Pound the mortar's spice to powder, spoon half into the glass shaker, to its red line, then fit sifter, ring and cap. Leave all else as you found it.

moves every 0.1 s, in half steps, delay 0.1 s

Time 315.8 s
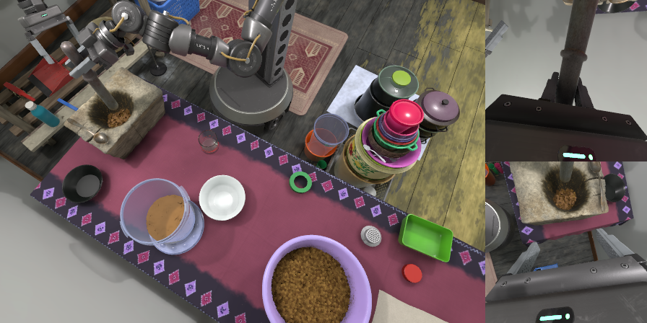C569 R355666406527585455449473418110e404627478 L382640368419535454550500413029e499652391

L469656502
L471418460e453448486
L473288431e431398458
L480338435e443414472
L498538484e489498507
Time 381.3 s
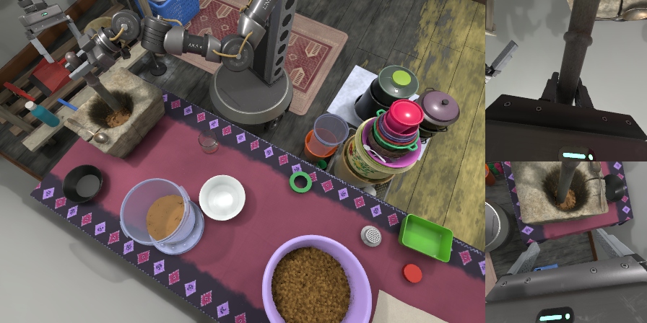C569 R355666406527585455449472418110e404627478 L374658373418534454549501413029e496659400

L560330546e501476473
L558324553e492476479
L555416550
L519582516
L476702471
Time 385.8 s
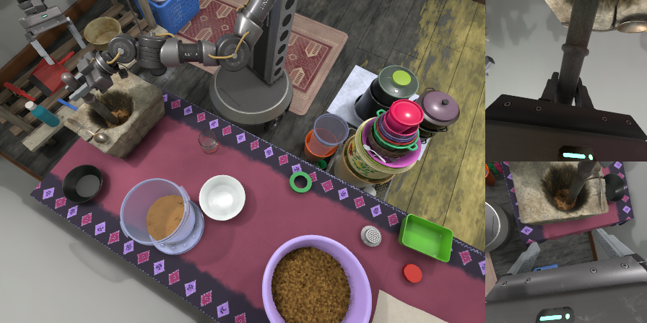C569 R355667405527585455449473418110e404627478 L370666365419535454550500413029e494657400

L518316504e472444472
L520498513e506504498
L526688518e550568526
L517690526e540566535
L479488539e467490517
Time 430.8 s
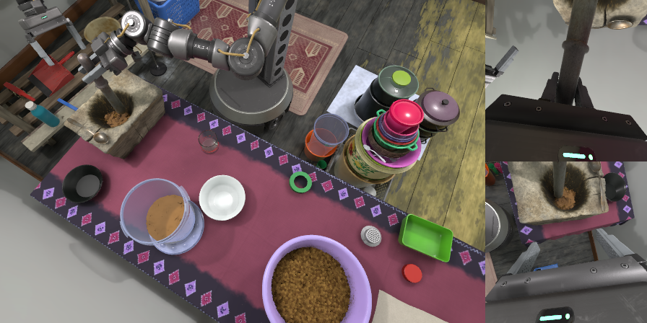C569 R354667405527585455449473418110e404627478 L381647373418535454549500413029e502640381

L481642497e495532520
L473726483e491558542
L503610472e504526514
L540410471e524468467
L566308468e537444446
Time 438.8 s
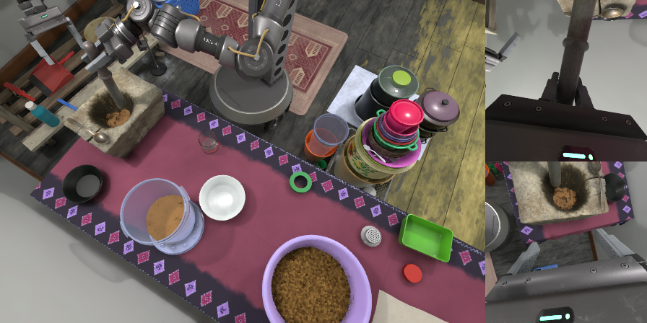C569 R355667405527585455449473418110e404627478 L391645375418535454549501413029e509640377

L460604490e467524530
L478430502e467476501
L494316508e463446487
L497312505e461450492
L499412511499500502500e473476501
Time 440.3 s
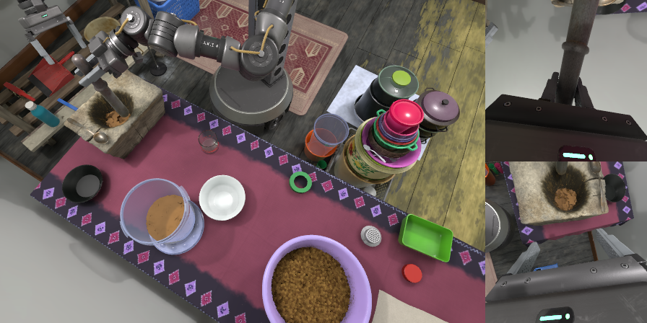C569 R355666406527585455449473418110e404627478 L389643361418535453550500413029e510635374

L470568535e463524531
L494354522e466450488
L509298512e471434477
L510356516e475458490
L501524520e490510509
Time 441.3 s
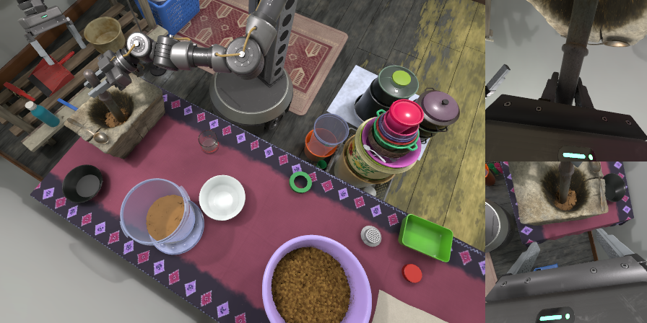C569 R355667405527585455449473418110e404627478 L379666370418534454549500413029e502643382

L486386433e470442487
L501588489e493532519
L511704543e504590547
L520600559e509554525
L519364534e495462483
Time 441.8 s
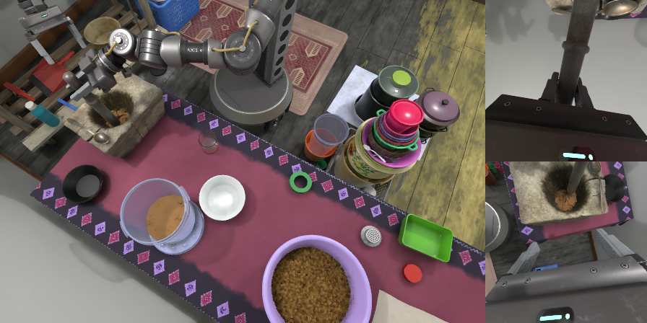C569 R355667405527585455449473418110e404627478 L376662361418535454549501413029e500640382

L520302507e487430468
L518372512
L517572524
L509712533e512580538
L487652528e485552537
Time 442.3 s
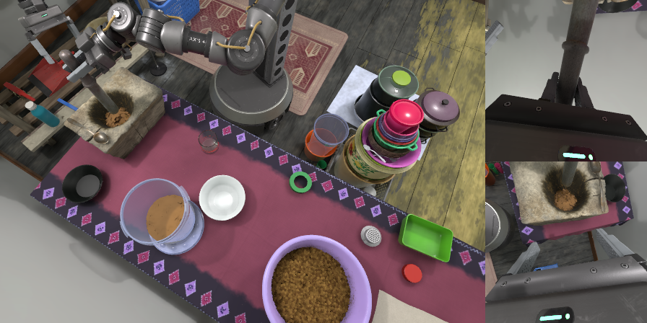C569 R355666406527585455449473418110e404627478 L379645366418534454550501413029e501636379

L448414508e436458515
L425298491e407408508
L424336495e410422520
L472532505e464502526
L530698511e524582529
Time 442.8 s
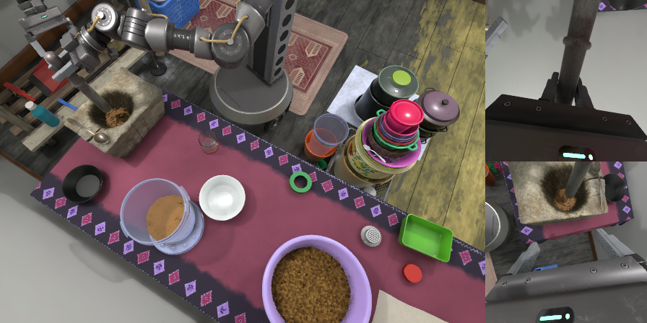C569 R355667406527585455449473418110e404627478 L367642367418535454549500413029e490632384

L562650506e549568504
L552424501e527482470
L523312500e495436466
L511350501e487450481
L522536511e511518503
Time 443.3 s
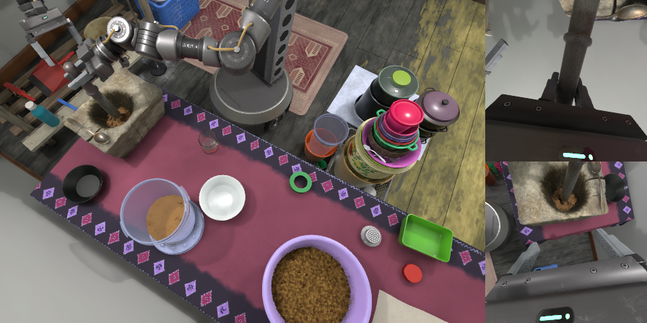C569 R355667405527585455449473418110e404627478 L373646367418534454550501413029e496635382

L536704509e533580524
L527658522e517562524
L491434550e464486514
L460312573e425438512
L446346577e419446524
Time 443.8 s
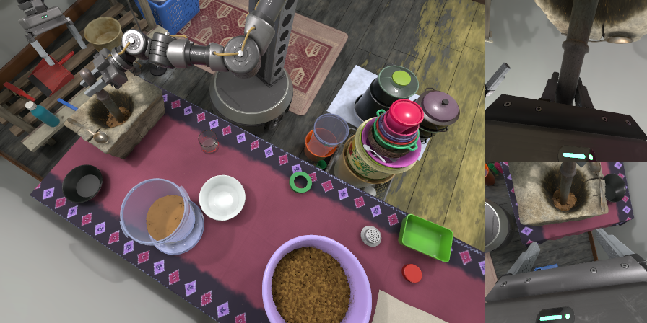C569 R355667405527585455449473418110e404627478 L376661371419535453550500413029e499642384

L482530542e473504522
L523694484e527560517
L545648451e544546494
L531440463e519484476
L509312487504500501492e489442474
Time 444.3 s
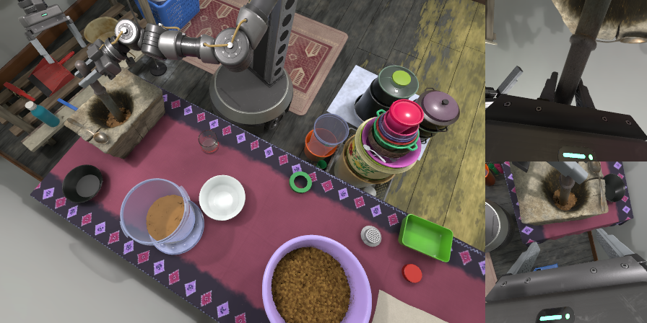C569 R355666405527585455449473418110e404627478 L373664376419534453550498413032e495642386

L496336501e478452487
L511512495500500500492e502506501
L523698479502500501492e526566520
L538688479e535564515
L543500520e522508490
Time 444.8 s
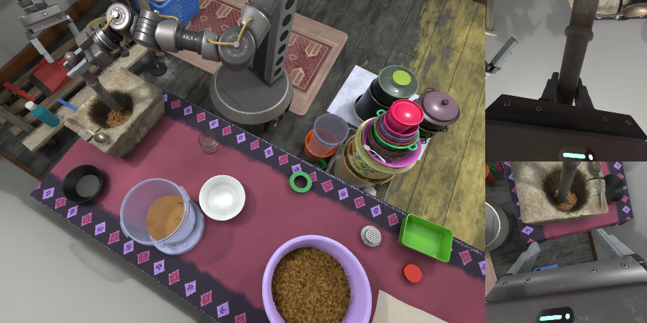C569 R355666406527585455449472418110e404627478 L374655373418535454549501413029e497639383

L537332569e495466483
L530318581e483470492
L529412571e488490501
L515570525
L494668471
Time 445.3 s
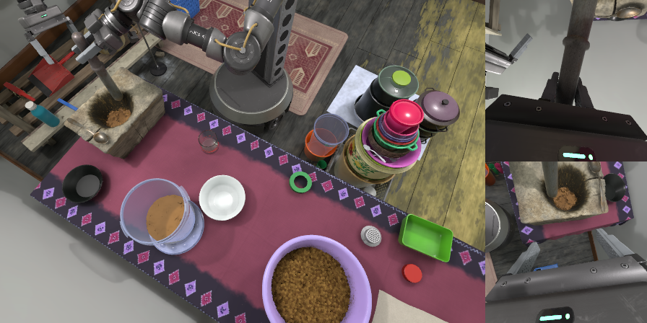C569 R355666406527585455449473418110e404627478 L383642383419535454549500413029e499639382

L486686446e505538519
L485516467e492496502
L491344496e476454488
L487304506e468448490
L494372500
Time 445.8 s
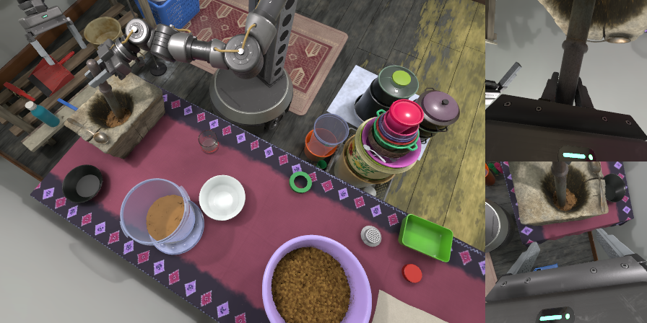C569 R355667405527585455449473418110e404627478 L380656376419535454549500413029e500639381

L497542495
L491674475e504546522
L497700466e501556529
L504510478e498496499
L511328501e491442473
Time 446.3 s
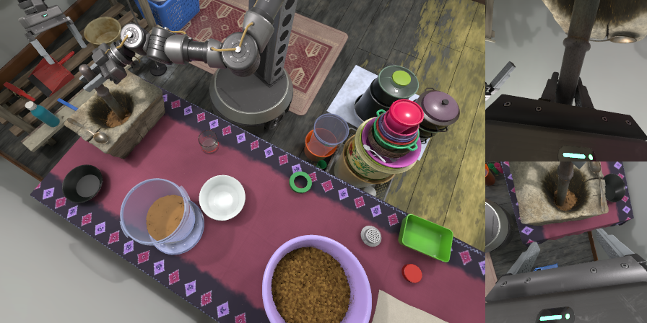C569 R355667405527585455449473418110e404627478 L377665371418533453550500414030e499641383

L511304501e484440477
L509382502499500502500e483464492
L508472506
hold
hold
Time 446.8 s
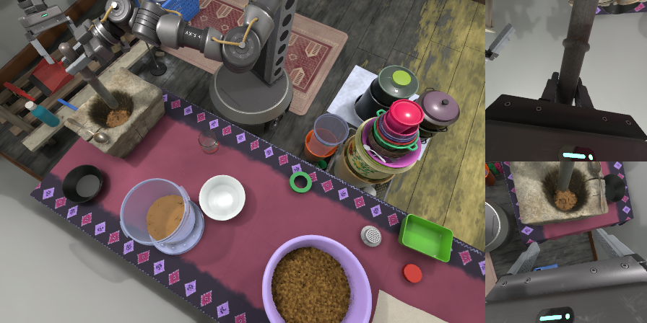C569 R355666406527585455449473418110e404627478 L378641371418535454549500413029e498633379

hold
L566492513
L613510519
L588574512e574536482
L515638502e516536512
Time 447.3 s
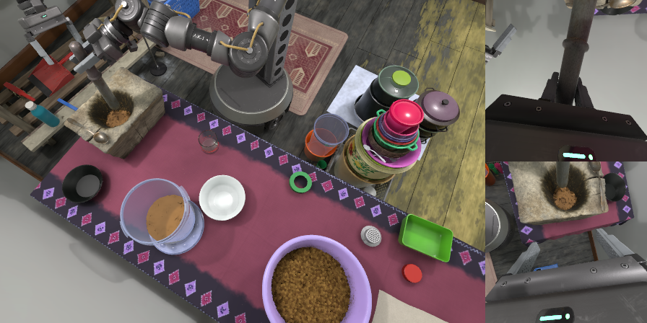C569 R354667406527585455449473418110e404627478 L387641372418534453550500413029e507636376

L460684498e472550541
L457618501e460534538
L475450507e466482505
L496326509e467444484
L498308507e465444487
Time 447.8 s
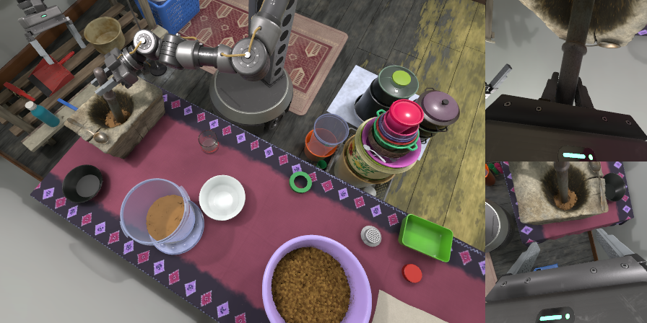C569 R354667406527585455449473418110e404627478 L384665372419535454549500413029e506642379

L501396510
L487554514500500500500
L472666503e485544531
L475710492e479558545
L502546470e497506505
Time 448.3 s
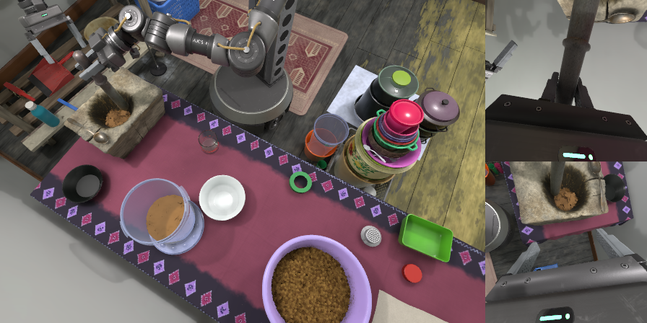C569 R355666406527585455449473418110e404627478 L380656373418535454550501413029e502639380

L533362454e518444460
L549310435e531430446
L547360436e527448462
L527528476e518512497
L489668520e490570540
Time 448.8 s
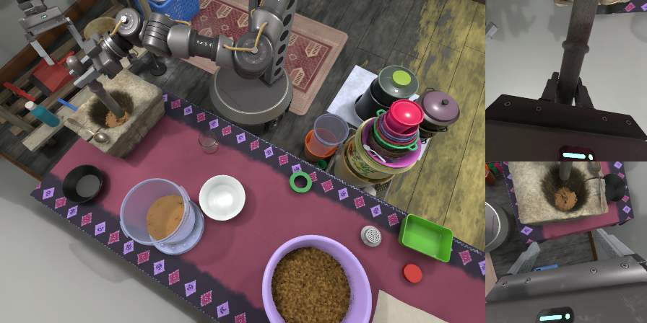C569 R355667405527585455449473418110e404627478 L385642361419535454550500413029e507632374

L470682550e467576554
L482508542e468508519
L503322520e472438481
L513306511e475434478
L513414517e481474497
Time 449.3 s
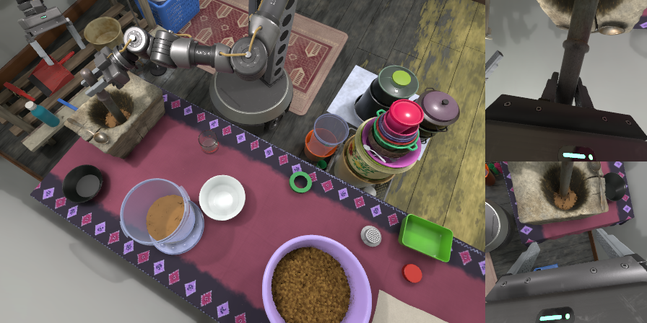C569 R354667405527585455449473418110e404627478 L382653366418535454550501413029e505637377

R506496509 L498588523e493530519
L479702528e487568545
R501504504 L475666513e476552542
L469438471e461466502
L469314440e453412479
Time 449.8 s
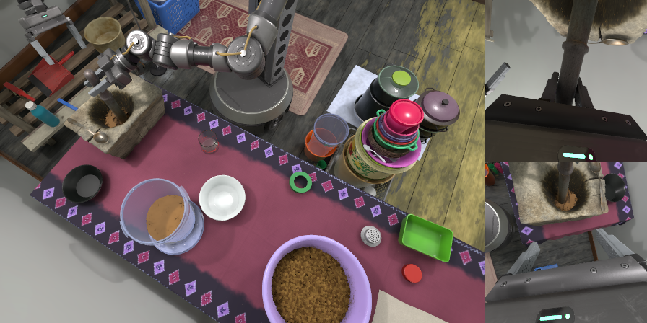C569 R355667405527585455449473418110e404627478 L379666370418533453550501413029e502642382

L466320426e452412484
L482492463e473484509
L507672519e502574537
L528670550e517584533
L533470545e513506494
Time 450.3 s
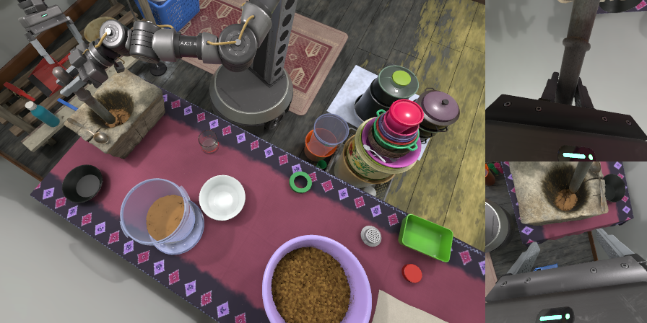C569 R355666406527585455449473418110e404627478 L373654360419535454550500413029e497635381

L527310516e498436468
L517332502e489440476
L519488516
L518674528e515570527
L504692532e500574539
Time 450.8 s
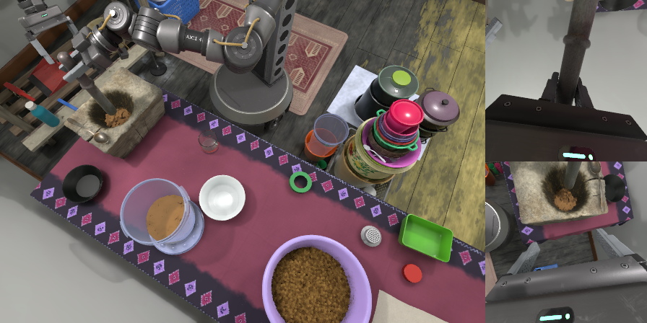C569 R355666406527585455449473418110e404627478 L378643366418535454550500413029e500633378

L466504526e455500526
L431322512e412422513
L418318512e404418522
L452466513e442476530
L515658508e507562527
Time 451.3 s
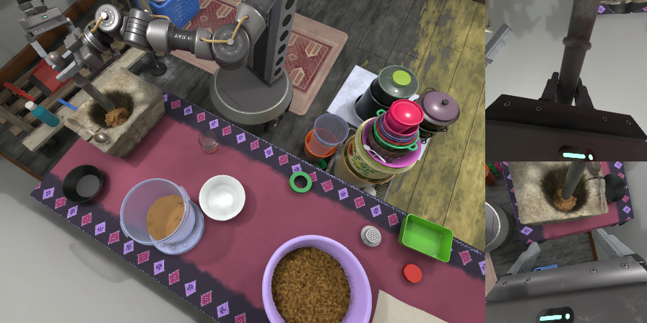C569 R355667405527585455449473418110e404627478 L367642369419535454550500413029e490631384

L560684499e546578508
L560502492e539508475
L530316496e504436462
L510320499
L516470504
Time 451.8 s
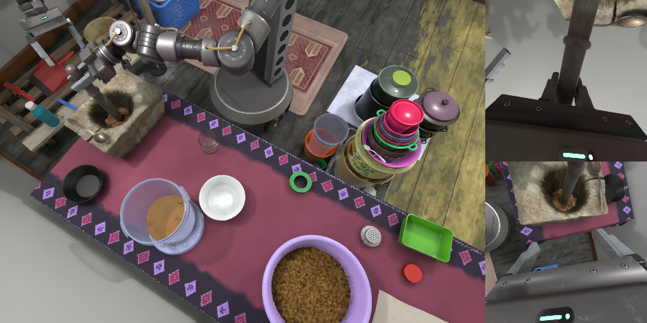C569 R355667404527585455449473418110e404627478 L373650368418535454550501413029e495635382

L528668505e527568517
L534698510e530578525
L511516543e491514513
L480324574e448448506
L464322588e432450516
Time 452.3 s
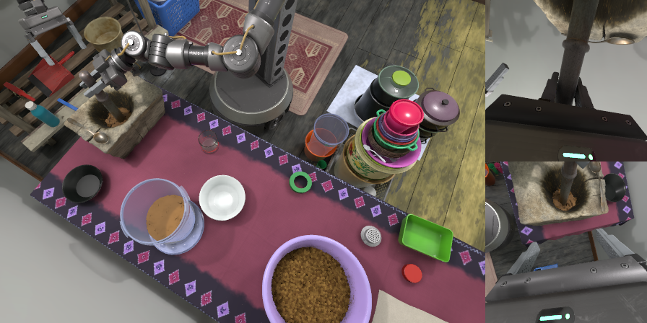C569 R355667405527585455449473418110e404627478 L377663371419535453550500413029e499641383

L479464561e460488521
L509656502e512542515
L532686448e538548502
L528512451e524502483
L509322481505502503492e495444472
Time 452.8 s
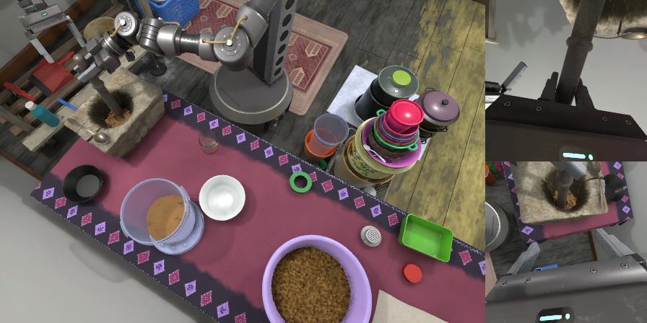C569 R355666406527585455449473418110e404627478 L374664377419534452550498413032e495640385

L496320501
L503446497
L512642484502500499492
L527716468e525574524
L542592495e531534500
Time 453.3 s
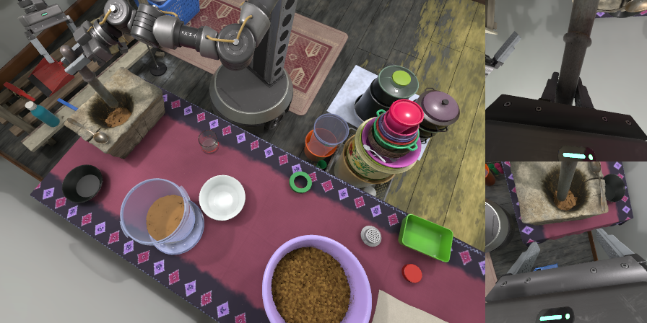C569 R355666406527585455449472418110e404627478 L374650374418535454549501413029e496636382

L548384541e517472473
L547312568e504464476
L542352565e495478491
L533480545e504500499
L505604505e511512501
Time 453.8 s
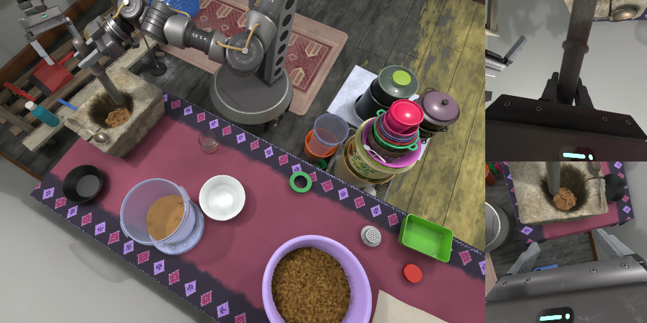C569 R355667406527585455449473418110e404627478 L384642380419535454549500413029e501637379

L482690463e502530516
L478646456e489530522
L486466479e484486500
L491316505e476450486
L489296505e468446490
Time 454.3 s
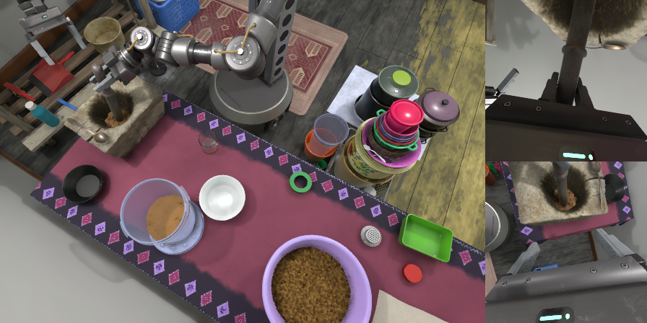C569 R355667405527585455449473418110e404627478 L382666376419535453550498413029e502640380

L497394503
L493556496
L484678477e497546526
L488696472e492554533
L499510480e492496502
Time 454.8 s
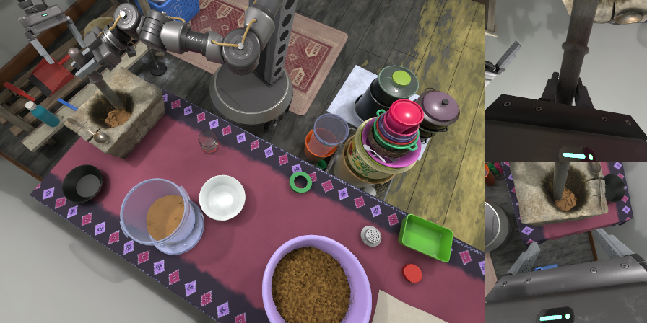C569 R355666406527585455449473418110e404627478 L378656374418535454549501413029e499637381

L510326499e491440473
L511294501e487436475
L509380502e485464492
L507470504e492492502
L502488501e494496502
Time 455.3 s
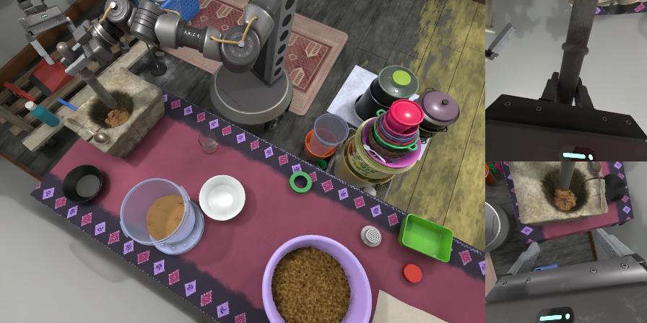C569 R355666406527585455449473418110e404627478 L378641371419536454549500413029e498631378

Le494494502
hold
hold
Le492508508
Le490538523
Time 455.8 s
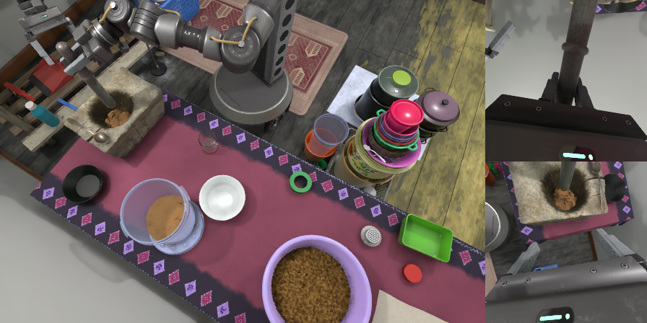C569 R355667405527585455449473418110e404626478 L378640371418535454549500413029e498631378

L503494505e489562538
Le486572549
Le483568554
Le481566561
Le476560566
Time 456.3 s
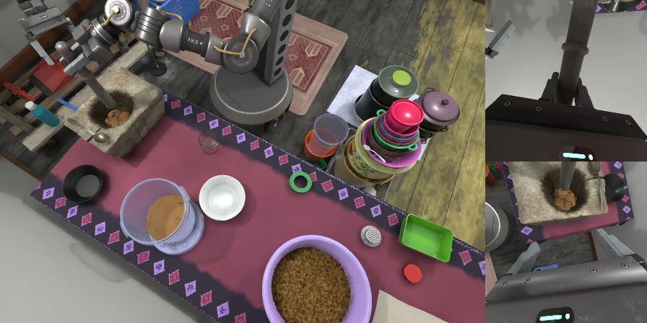C569 R355667405527585455449473418110e404627478 L377640371419535454549499413029e497644386

Le473554569
L504492507e470548572
Le467544577
Le469532568
L505492509
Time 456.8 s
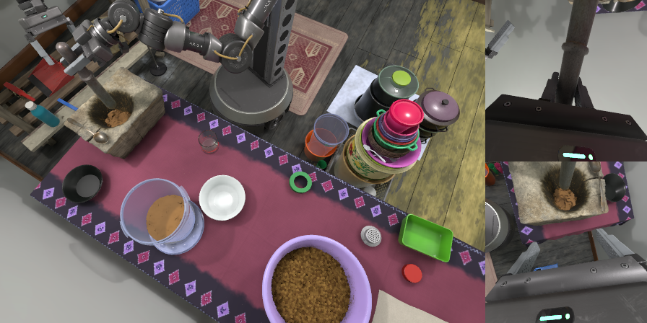C569 R355667405527585455449473418110e404627478 L378640370419535454549499413029e492658403

hold
hold
L496490509
L452494521
L415520531
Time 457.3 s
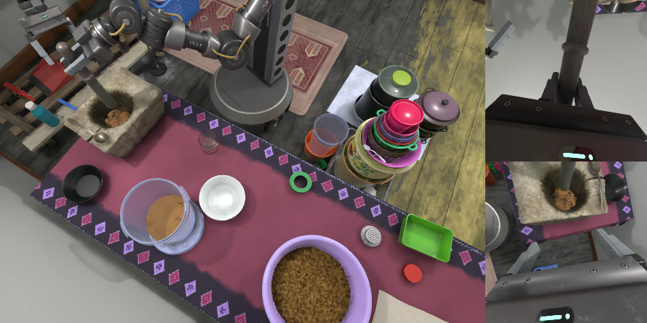C569 R355667405527585455449473418110e404627478 L377641371418535454549500413029e490660408

L452628521
L525708502
L560576484
L539352483
L512302493
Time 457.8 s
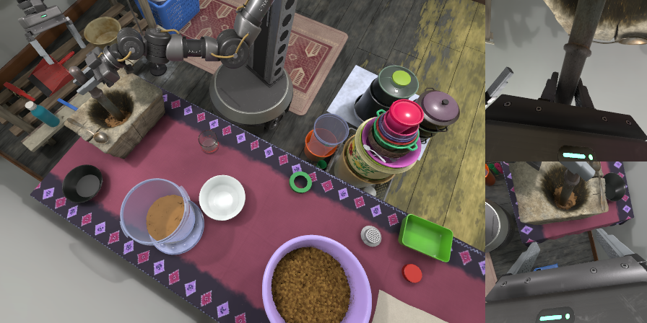C569 R355667406527585455449473418110e404627478 L372665372419535453549498413030e493665412

L507410502
L519620501
L533718485
L519588464e522514496
L480346456e439420458
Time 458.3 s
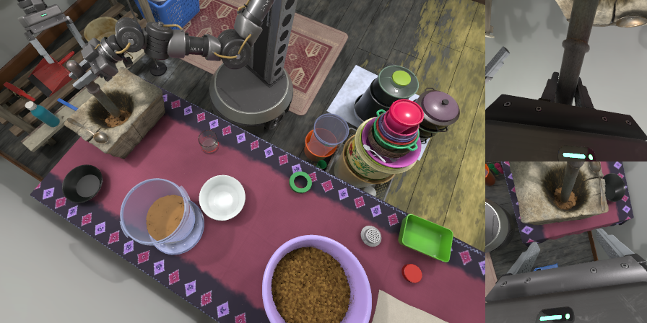C569 R355667406527585455449473418110e404627478 L375664369419535454549500413029e495666411

L458306458e413392453
L461400477
L501610512
L540702533
L551576536
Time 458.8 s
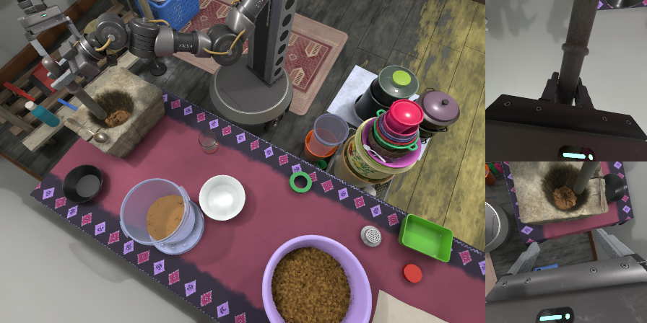C569 R354667406527585455449473418110e404627478 L369648362418534454549500413029e487656406

L535344515
L518302506
L515408508
L522622519
L531718516e572574530
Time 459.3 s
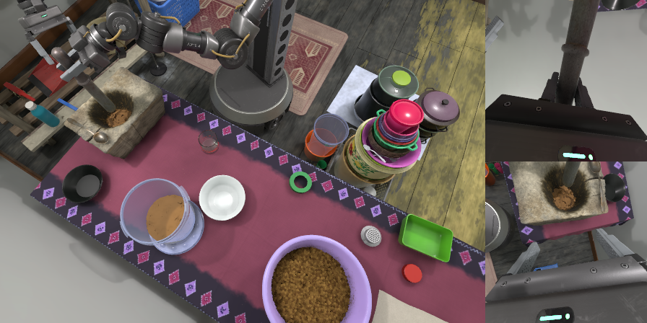C569 R355666406527585455449473418110e404627478 L376642366418535454549500413029e489659407

L537584492e543528499
L532346456e475450455
L527302437
L519408454
L503608503
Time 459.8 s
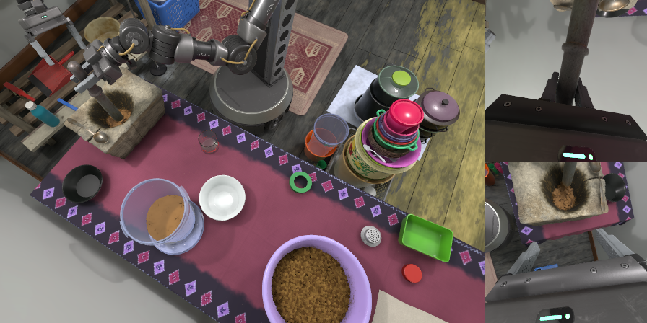C569 R355667405527585455449473418110e404627478 L382644360418534454549500413029e495661404

L489698544
L492562556
L505342534
L514298515
L511406520
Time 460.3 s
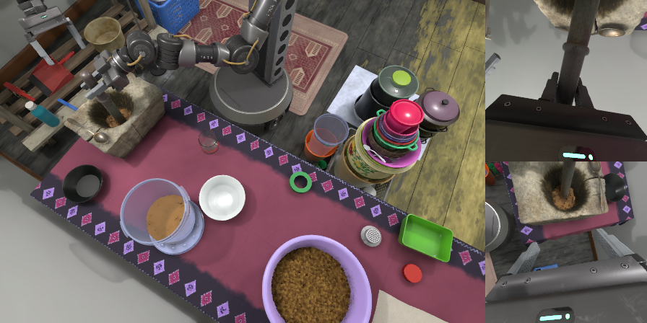C569 R354667405527585455449473418110e404627478 L381655365419535454550500413029e497666408

L503616528
L496716532
L523592523
L553356504e493478475
L572300489
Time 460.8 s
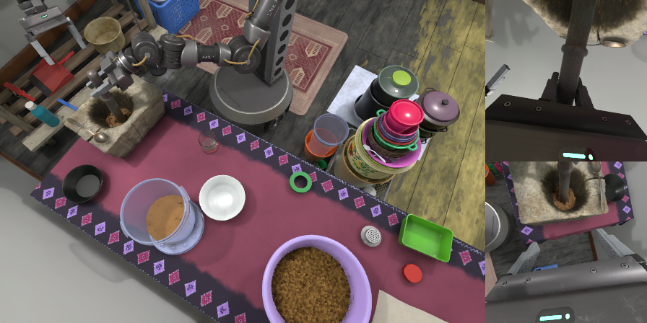C569 R355667405527585455449473418110e404627478 L382666371418534454549501413029e501671412

L564378491
L519564501
L462696506
L449640512
L471412514
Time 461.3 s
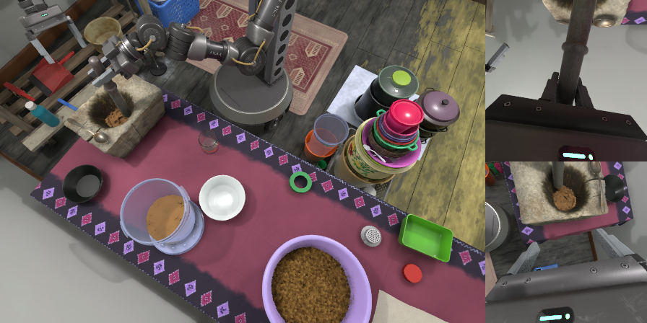C569 R355666406527585455449473418110e404627478 L388659369418534454549501413029e504671410

L495292514
L503336520
L494528518
L470694510
L479682516
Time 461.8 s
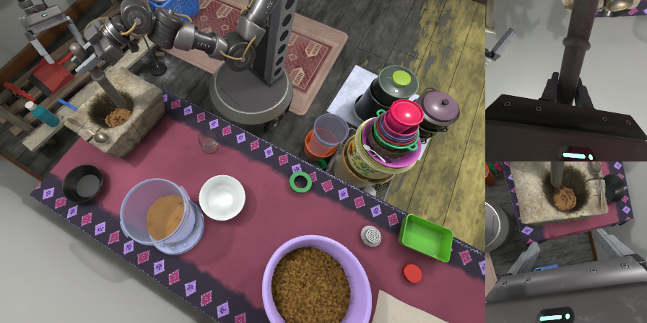C569 R355666406527585455449472418110e404627478 L383644372418535454549500413029e495665409

L511476534
L539316554
L544316555
L539432543
L504610501e539528506
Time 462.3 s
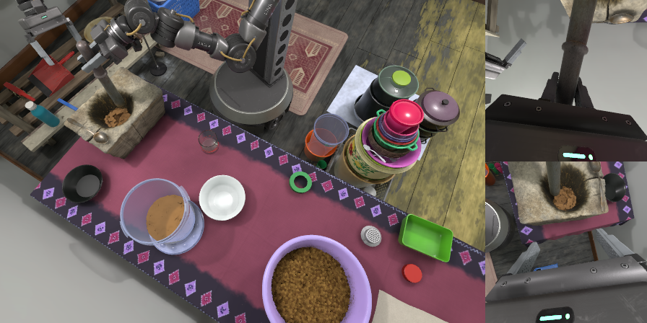C569 R355667405527585455449473418110e404627478 L385643379418535454549500413029e496666410

L473702460e540534518
L469580461e495500503
L480354489e432444479
L489290511
L495380512
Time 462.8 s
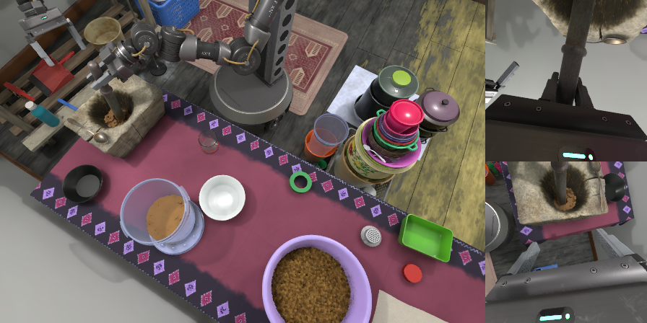C569 R355667404527585455449473418110e404627478 L381657374419535454549500413029e498668410

L491582496
L480714472
L479634491
L477394537
L477296575e422434488
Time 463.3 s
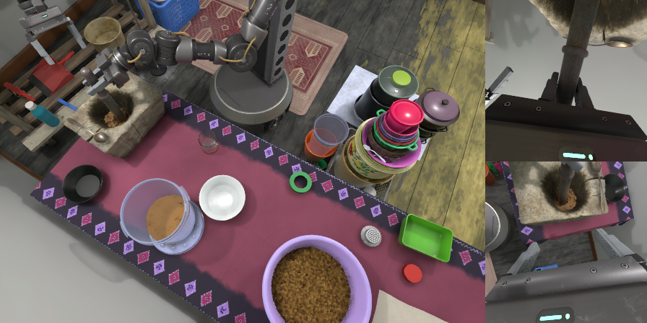C569 R355667405527585455449473418110e404627478 L377667372419534453550499413029e497668412

L480348574e440446493
L501550529e508512508
L518698466e559558519
L527636439e549538499
L515408463e481470476
